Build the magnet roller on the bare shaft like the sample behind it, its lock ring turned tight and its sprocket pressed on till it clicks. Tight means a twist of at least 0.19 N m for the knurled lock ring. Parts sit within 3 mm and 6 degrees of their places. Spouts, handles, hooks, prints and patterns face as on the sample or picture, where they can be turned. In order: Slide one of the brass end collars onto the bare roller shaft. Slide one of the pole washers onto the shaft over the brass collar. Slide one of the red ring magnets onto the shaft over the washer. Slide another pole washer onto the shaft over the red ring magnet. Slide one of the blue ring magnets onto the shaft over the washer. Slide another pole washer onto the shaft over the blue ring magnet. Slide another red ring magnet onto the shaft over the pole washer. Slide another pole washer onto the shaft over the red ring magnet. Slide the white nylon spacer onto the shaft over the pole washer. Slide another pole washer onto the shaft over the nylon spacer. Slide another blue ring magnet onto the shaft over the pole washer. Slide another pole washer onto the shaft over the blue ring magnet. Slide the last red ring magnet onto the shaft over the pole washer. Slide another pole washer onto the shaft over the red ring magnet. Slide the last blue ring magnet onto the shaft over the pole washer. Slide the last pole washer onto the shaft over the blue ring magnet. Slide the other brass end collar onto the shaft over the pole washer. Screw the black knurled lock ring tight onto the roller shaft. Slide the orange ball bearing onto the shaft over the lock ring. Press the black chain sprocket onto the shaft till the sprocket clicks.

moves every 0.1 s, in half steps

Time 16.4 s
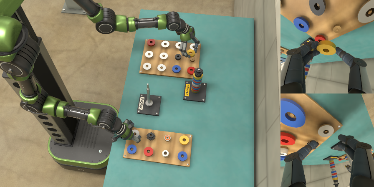C561 R473890409532588536443487581056t500463645i512536646m488536646e363828425 L552878518521587455581510557037t500527644i512471646m488474646e439820530

L433398431
L430406424
L426414420
L422420418
L420424414
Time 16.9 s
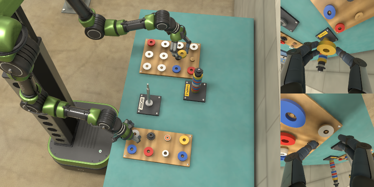C561 R473890409532588536443487581056t500463645i512536646m488536646e363828425 L537858502521587456581510558037t500527644i512472646m488474646e427825526

L419430411
L415436409
L413440409
L413444407
L411452405
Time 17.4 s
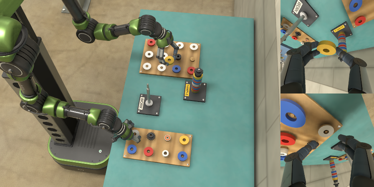C561 R473890409532588536443487581056t500463645i512536646m488536646e363828425 L521845485521587456581510558037t500527644i512472646m488474646e417827523

R498498502 L409458403
L409466405
L411474407
L416482413
L428492426
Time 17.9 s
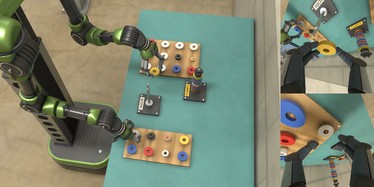C561 R473890409532588536443487581056t500463645i512536646m488536646e363828425 L500837462521587456581510558037t500527644i512472646m488474646e412828520

L444496442
L467500465
hold
L494498498
hold
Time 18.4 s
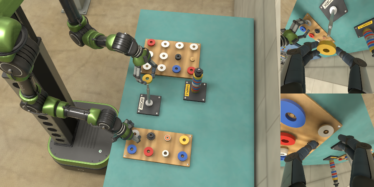C561 R473890409532588536443487581056t500463645i512536646m488536646e363828425 L493837454521587455581510557037t500527644i512472646m488474646e410828519

hold
hold
hold
L498500504
hold
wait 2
